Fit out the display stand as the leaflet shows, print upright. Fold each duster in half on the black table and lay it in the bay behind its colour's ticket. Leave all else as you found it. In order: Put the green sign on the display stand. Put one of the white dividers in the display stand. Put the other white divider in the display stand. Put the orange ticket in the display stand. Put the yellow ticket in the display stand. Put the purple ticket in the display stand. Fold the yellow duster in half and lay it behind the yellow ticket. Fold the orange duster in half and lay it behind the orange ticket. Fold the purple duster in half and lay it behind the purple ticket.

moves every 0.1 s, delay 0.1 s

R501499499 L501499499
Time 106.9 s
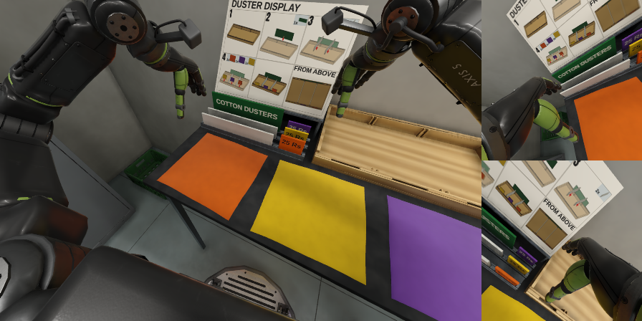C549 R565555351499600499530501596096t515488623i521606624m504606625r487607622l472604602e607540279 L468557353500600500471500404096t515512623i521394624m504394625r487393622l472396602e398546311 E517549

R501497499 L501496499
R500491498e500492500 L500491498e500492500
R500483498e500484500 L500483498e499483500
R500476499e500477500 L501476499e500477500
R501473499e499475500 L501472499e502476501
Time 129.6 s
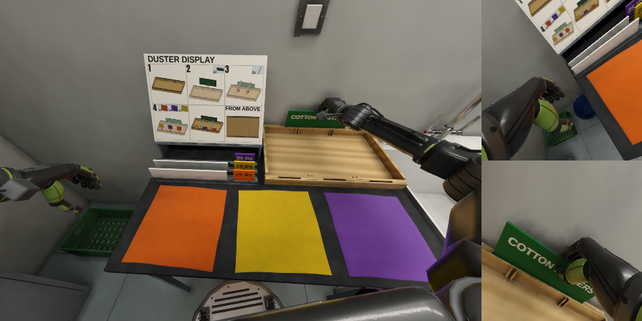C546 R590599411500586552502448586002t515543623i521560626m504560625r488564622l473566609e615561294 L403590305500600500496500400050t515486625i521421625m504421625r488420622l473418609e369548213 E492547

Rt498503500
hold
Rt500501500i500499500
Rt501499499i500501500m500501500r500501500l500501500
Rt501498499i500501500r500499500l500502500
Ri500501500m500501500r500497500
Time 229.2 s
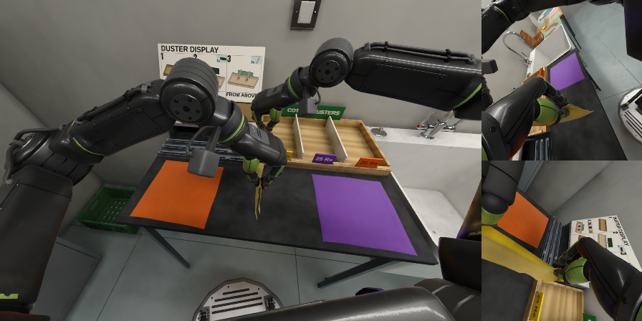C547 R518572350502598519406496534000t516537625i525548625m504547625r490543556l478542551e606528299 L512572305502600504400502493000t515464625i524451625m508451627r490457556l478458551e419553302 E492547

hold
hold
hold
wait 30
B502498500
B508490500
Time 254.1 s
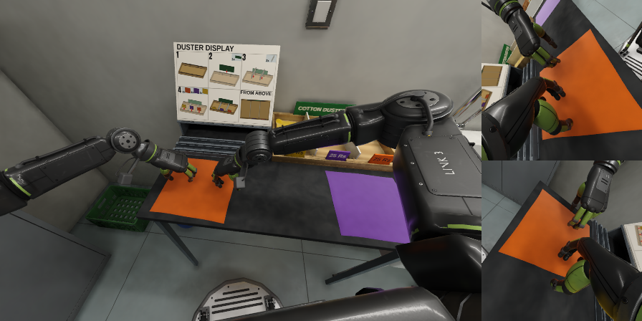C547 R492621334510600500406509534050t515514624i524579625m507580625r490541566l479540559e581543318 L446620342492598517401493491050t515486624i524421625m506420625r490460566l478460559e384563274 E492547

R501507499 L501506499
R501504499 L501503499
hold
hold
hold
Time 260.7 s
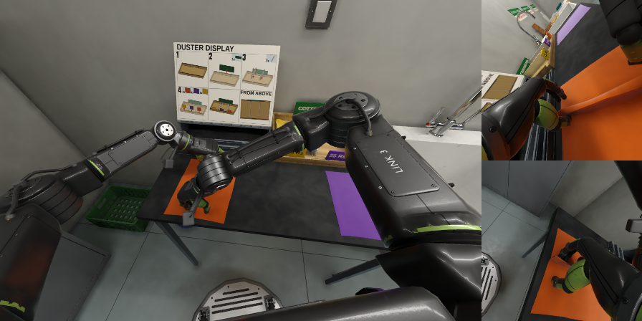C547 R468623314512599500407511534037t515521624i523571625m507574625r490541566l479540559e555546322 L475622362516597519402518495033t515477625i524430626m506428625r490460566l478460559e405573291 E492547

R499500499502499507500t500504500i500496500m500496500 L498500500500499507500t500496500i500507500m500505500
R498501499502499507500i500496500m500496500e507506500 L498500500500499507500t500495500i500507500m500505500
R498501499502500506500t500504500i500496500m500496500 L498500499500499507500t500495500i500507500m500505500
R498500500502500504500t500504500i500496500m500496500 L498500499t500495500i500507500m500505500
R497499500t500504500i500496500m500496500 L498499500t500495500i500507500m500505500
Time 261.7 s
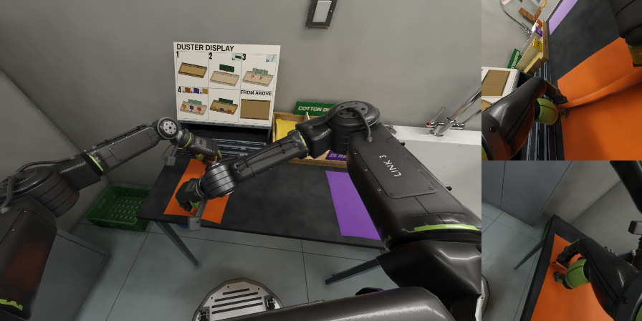C547 R465624315499600504406498533013t515531624i523557625m507561625r490541566l479540559e559550322 L471623362503598519400505493001t515463625i524450625m506444626r490460566l478460559e405568293 E492547

Rt500505500i500495500m500496500 Lt500493500m500505500
Rt499505500i500494500m500496501 Lt500492499m500506499
Rt499505500i500494499m500496500 Lt501491499m500506499
Rt500505500i500494499m500495500 Lt501493497i498503499m500503498
Rt500506500m500494500 Lt501485495i497507497m500508496r500500498l501500499
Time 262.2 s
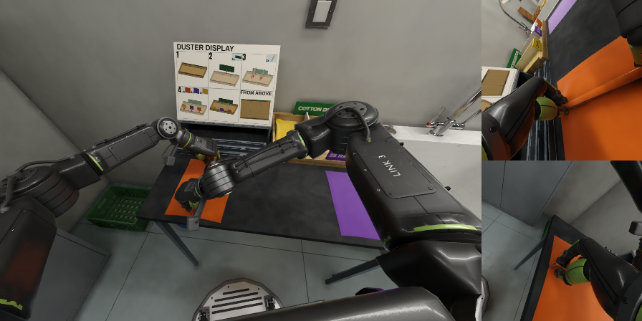C547 R464624315499600504406498534001t515537625i524551626m507555625r490541566l479540559e558551322 L470623362502598519400504493000t515461626i525450626m506448627r490460566l478460559e405568293 E492547

Rt500508500m500495500 Lt502477492i496511496m499511495r500500497l501500497
Rt501504499m499494499 Lt503475492i496511496m499511495r500500497
Rt502510497i498496499m499495498 Lr500500497l501500498
Rt502517494i497493497m499492496r500500498l500500498 Lt502475491m499512494r500500497l501500498
R500498500t503524491i496490496m499490494r500500497 L500497500r500500497l500500498
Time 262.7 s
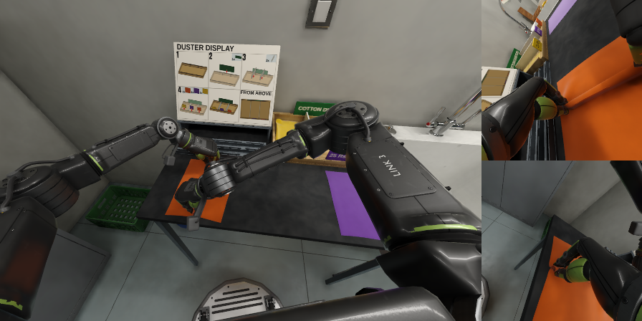C547 R464623315499600504406498533000t513537626i524549625m506552627r490541566l479540559e558550322 L470623362503598519400504493000t514460626i524450626m507448627r490460562l479460556e405568293 E492547

R498491500l501500497 L499490500r500500497l500500498
R496484501r500500497 L497484500r500499497l500500498
R495479501r500500497l501501498 L497480500l500499498e497488500
R495478501l500500498 L497479500r500499498l500499498
R496480501r500500497l500500498 L497480500
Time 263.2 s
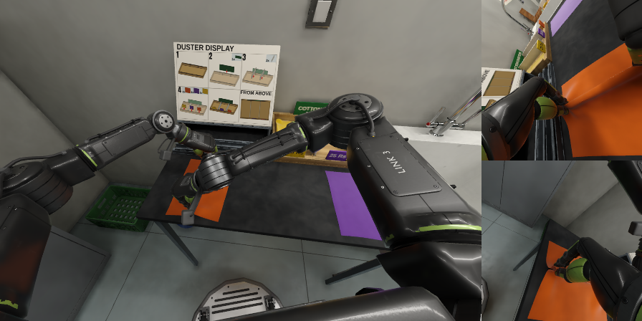C547 R463617315499600504406498533000t513538626i523548625m507551626r490541561l479540555e557547322 L469616363503598519400504493000t514460626i524450626m507448627r490459558l479460553e404565293 E492547

R497483501l500500498 L497484499r499499499l500499499
R498490501r500501497l500501498 L499490499r499499499l500499499
R500496500l500501498
R501499499r500501498l500501498 Lr500499499
Rr500501499
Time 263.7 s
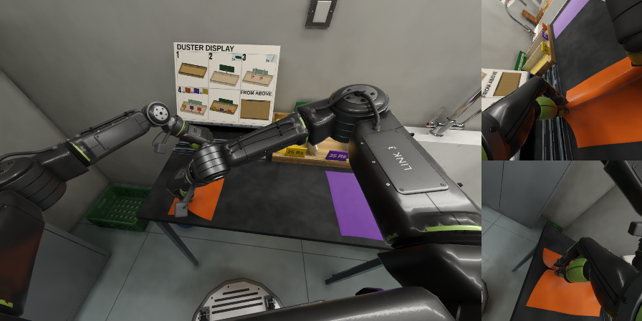C547 R461611316499600504406498533000t513538626i523548625m507551626r490541557l478541552e556542322 L468611363503598519400504493000t514460626i524450626m507448627r490458556l478458551e403562292 E492547

Rr500501499l500501499
Rr500501499 Lr500499500
Rr500501499
L501500499
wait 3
R500497499 L500497499
R498489500 L497488499
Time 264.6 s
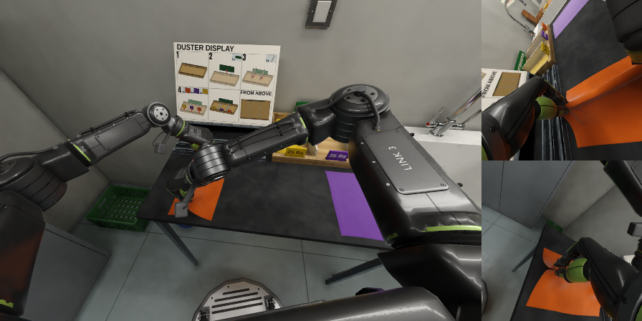C547 R461612316499600504406498533000t513538626i523548625m507551626r490543556l478542551e556542322 L468611363503598519400504493000t514460626i524450626m507448627r490457556l478458551e403562292 E492547

R494479500 L494478500
R488471501 L488471501
R482468502e485480496 L481468502
R475468503e478481495 L475468504
R473474503e476487495 L474474504
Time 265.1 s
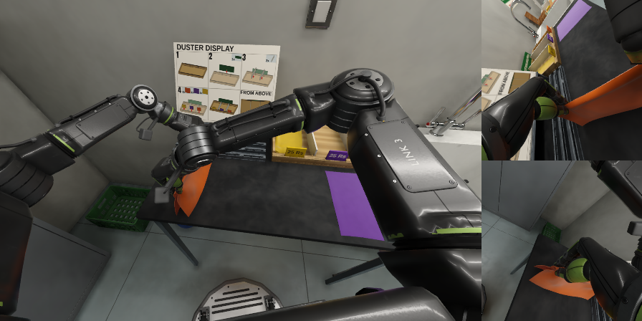C547 R454599317499600504406498533000t513538626i523548625m507551626r490543556l478542551e552535321 L461598364503598519400504493000t514460626i524450626m507448627r490457556l478458551e401557292 E492547

R484488502 L485488502
R499503500 L499503499
R513515498 L513515497
R521522496 L521522496e505508503
R525525495 L525525495e507510504
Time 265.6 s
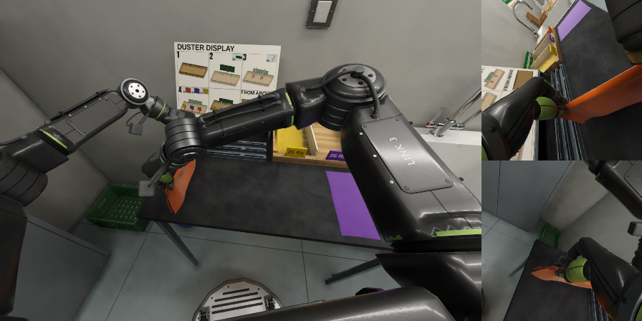C547 R452599318500600504406498533000t513538626i523548625m507551626r490543556l478542551e548533320 L459598364503598519400504493000t514460626i524450626m507448627r490457556l478458551e400556291 E492547

R526526495 L526525494e508512504
R527525494 L527525494e510513505
R527525494 L527525494e511513505
R526522495 L526522494e512509507
R526521495 L526520494
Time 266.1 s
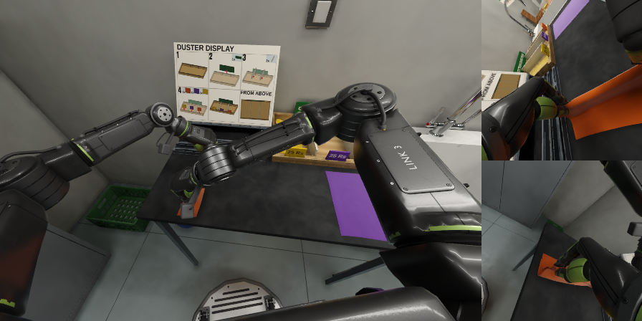C547 R465613315499600504406498533000t513538626i523548625m507551626r490543556l478542551e559541322 L472613362502598519400504493000t514460626i524450626m507448627r490457556l478458551e404562293 E492547

R525518495 L525518495
R523516495 L524516495
R521514495 L521514495
R517511496 L516510496
R510506497 L510505497
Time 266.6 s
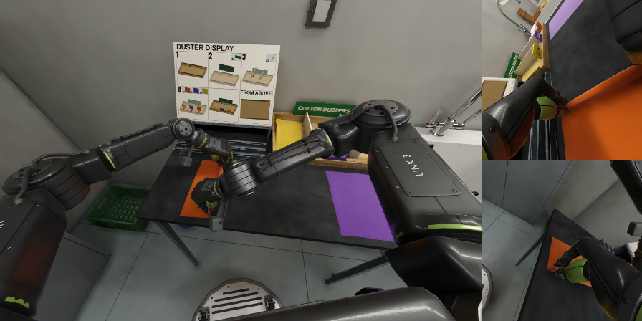C547 R477622313499600504406498534000t513538626i523548625m507551626r490543556l478542551e570549321 L484622360502598519400504493000t514460626i524450626m507448627r490457556l478458551e410566296 E492547

hold
hold
hold
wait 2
R499500500 L499499499
hold
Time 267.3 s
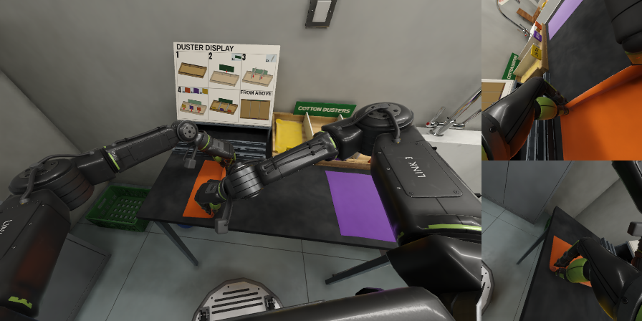C547 R479623313499600504406498533000t513538626i523548625m507551626r490543556l478542551e573550321 L486623360502598519400504493000t514460626i524450626m507448627r490457556l478458551e412567297 E492547

hold
hold
R497488499e496489500 L497488500
R494476499e494479500 L494476500e495487500
R492466500e494473499 L491466500e494481500
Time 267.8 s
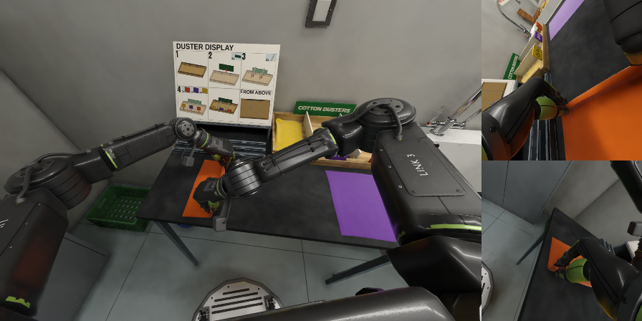C547 R478619313499600504406498534000t513538626i523548625m507551626r490543556l478542551e572548320 L485619360502598519400504493000t514460626i524450626m507448627r490457556l478458551e411566296 E492547

R490460501e494469498 L490459501
R490455501e494467496 L490455501
R490451501e495466494 L490451501
R490449501e495466492 L490448501
R490449500 L490448501
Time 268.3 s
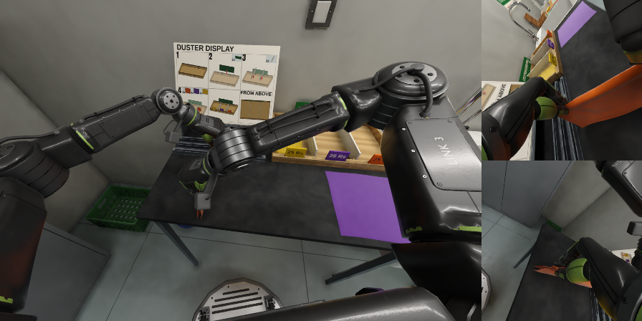C547 R473597314499600504406498533000t513538626i523548625m507551626r490543556l478542551e569532319 L479597361503598519400504493000t514460626i524450626m507448627r490457556l478458551e407555296 E492547

R490450500 L491450501
R491453500 L492453500
R494463500 L494463500
R496474500 L496473500
R498486500 L498486500
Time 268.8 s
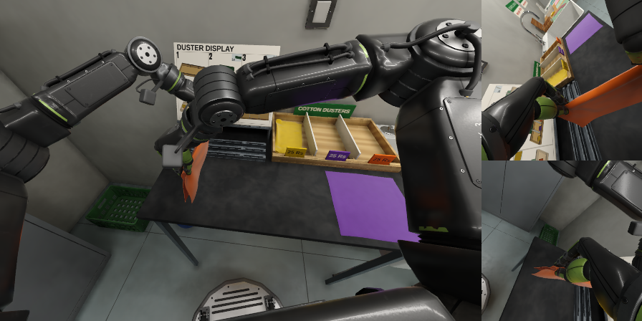C547 R468574315499600504406498533000t513538626i523548625m507551626r490543556l478542551e567519315 L475573362503598519400504493000t514460626i524450626m507448627r490457556l478458551e407544296 E492547

R500495500
hold
hold
hold
hold
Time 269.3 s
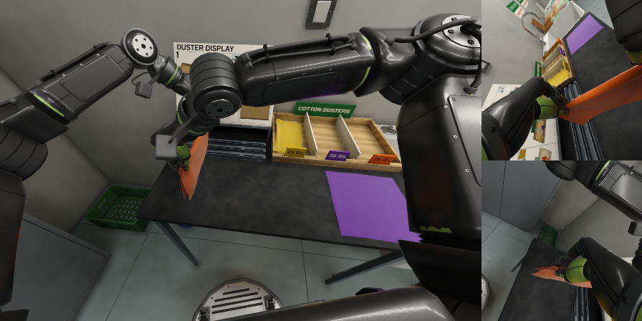C547 R467572315499600504406498533000t513538626i523548625m507551626r490543556l478542551e566518314 L474571362503598519400504493000t514460626i524450626m507448627r490457556l478458551e408542296 E492547

hold
R501499499
hold
hold
L501499498
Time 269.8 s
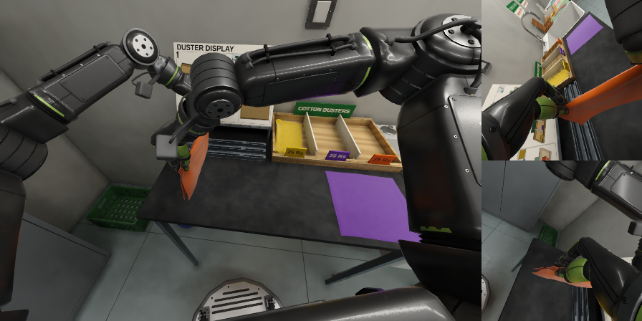C547 R467572315499600504406498533000t513538626i523548625m507551626r490543556l478542551e567518314 L474571362503598519400504493000t514460626i524450626m507448627r490457556l478458551e408543296 E492547

hold
hold
hold
hold
hold
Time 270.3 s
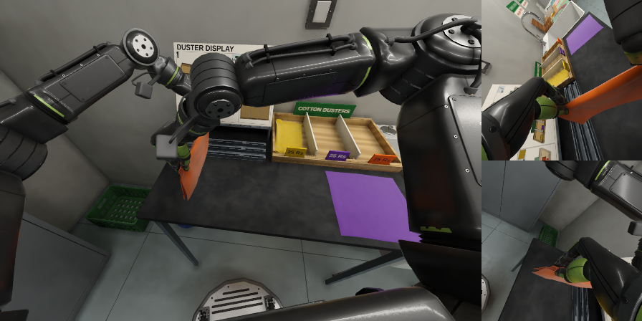C547 R467572315499600504406498533000t513538626i523548625m507551626r490543556l478542551e567518314 L474571362503598519400504493000t514460626i524450626m507448627r490457556l478458551e407543296 E492547

L501499499
B501499497
B505494490
B510487478
B515481467
B519475455
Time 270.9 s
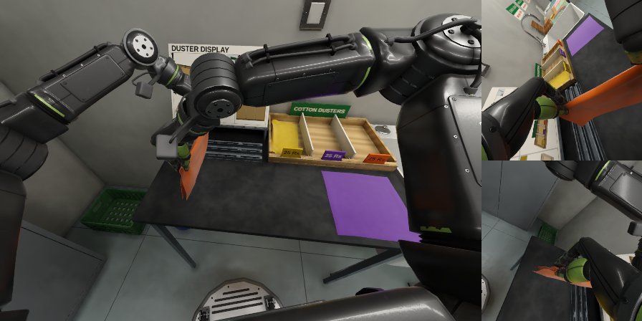C546 R468572315500600504406498533000t513538626i523548625m507551626r490543556l478542551e568518316 L475571362503598519400505493000t514460626i524450626m507448627r490457556l478458551e409543297 E492547

B524469446
B527463438
B529460432
B531457427
B532455424
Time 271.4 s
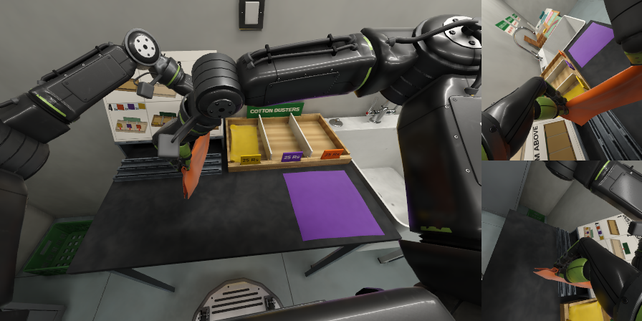C547 R468572315499600504406498533000t513538626i523548625m507551626r490543556l478542551e568518314 L475572362503598519400504493000t514460626i524450626m507448627r490457556l478458551e409543296 E492547

B532454422
B532454422
B532456424
B531458428
B528461434
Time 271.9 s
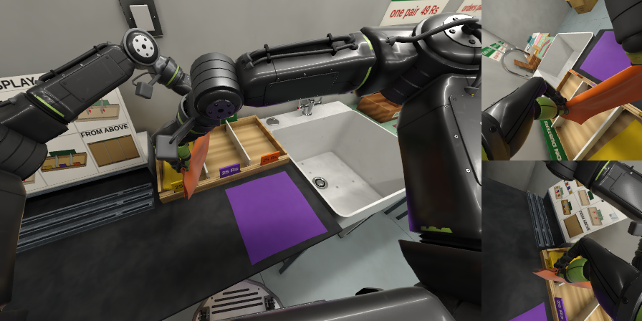C547 R468572315499600504406498533000t513538626i523548625m507552626r490543556l478542551e567518314 L474571361503598519400504493000t514460626i524450626m507449627r490457556l478458551e407542295 E492547

B525466441
B521472450
B517477460
B513483471
B508490482
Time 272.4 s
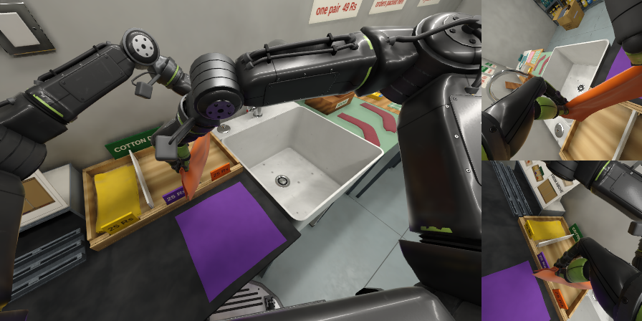C547 R467572314499600504406498533000t513538626i523548625m507552626r490543556l478542551e566518313 L474571361502598519400504493000t514460626i524450626m507449627r490457556l478458551e406542294 E492547

hold
hold
hold
hold
hold
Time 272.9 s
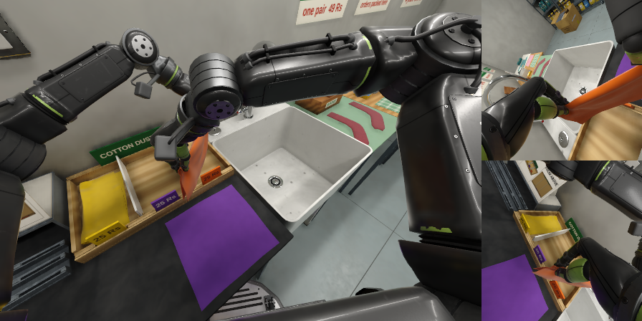C546 R467572315499600504406498533000t513538626i523548625m507552626r490543556l478542551e567518314 L474571361503598519400504493000t514460626i524450626m507449627r490457556l478458551e407542296 E492547

hold
hold
hold
hold
hold
